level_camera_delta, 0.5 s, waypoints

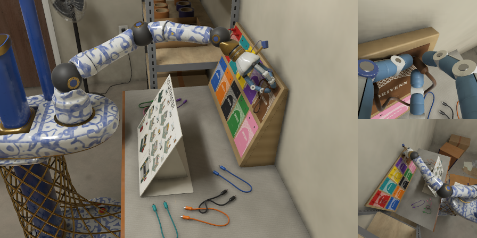R 318 629 1104, 69 52 -51, -63 8 -77, 16, tips 0 -15 145, 15 7 148, -14 7 147. Base. Camera 963, 0 57 82, 100 1 0

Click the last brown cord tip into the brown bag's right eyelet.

R499500499503491496508t500492502i502501500m498501500 B500500500
